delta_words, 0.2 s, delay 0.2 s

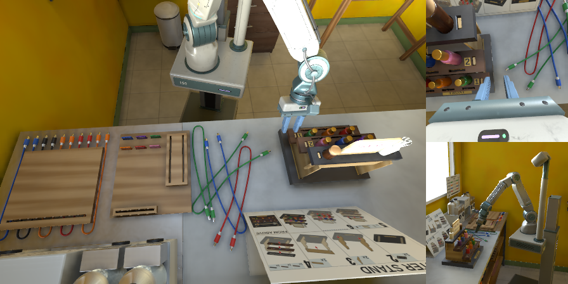R 273 586 305, 4 94 -34, -100 1 -7, 30. Base. Camera 740, 1 92 40, 100 -1 0

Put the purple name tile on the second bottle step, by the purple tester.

R left 102 down 12 near 13 tipaway 0 open 18 B500500500
